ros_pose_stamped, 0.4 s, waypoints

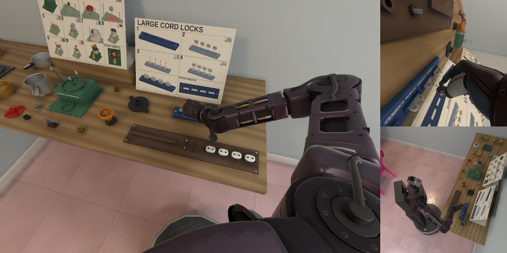R 525 -208 54, 70 -41 -59, 51 86 0, 0, tips 12 31 105, 14 46 105, 6 37 60, -8 34 54, -18 33 49. Base. Head -22 54. Camera 118 -30 551, 54 -22 -81, -38 -93 0
pose: {position: {x: 0.5248, y: -0.2085, z: 0.0541}, orientation: {x: 0.237, y: 0.859, z: -0.119, w: 0.438}}
gripper: {position: 0.0000}
thumb: {thumb_x: 0.0124, thumb_y: 0.0314, thumb_z: 0.1046}
index: {index_x: 0.0136, index_y: 0.0465, index_z: 0.1051}
middle: {middle_x: 0.0056, middle_y: 0.0370, middle_z: 0.0601}
ring: {ring_x: -0.0082, ring_y: 0.0342, ring_z: 0.0540}
little: {little_x: -0.0178, little_y: 0.0326, little_z: 0.0490}
base: {forward: 0.0000, left: 0.0000, turn_left: 0.000}
head: {pan: -0.389, tilt: 0.951}

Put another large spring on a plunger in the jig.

pose: {position: {x: 0.5248, y: -0.2085, z: 0.0481}, orientation: {x: 0.244, y: 0.858, z: -0.105, w: 0.439}}
thumb: {thumb_x: 0.0125, thumb_y: 0.0322, thumb_z: 0.1041}
index: {index_x: 0.0135, index_y: 0.0449, index_z: 0.1046}
middle: {middle_x: 0.0055, middle_y: 0.0370, middle_z: 0.0600}
ring: {ring_x: -0.0083, ring_y: 0.0336, ring_z: 0.0549}
little: {little_x: -0.0181, little_y: 0.0327, little_z: 0.0496}
base: {forward: 0.0003, left: 0.0000, turn_left: 0.001}
head: {pan: -0.379, tilt: 0.949}
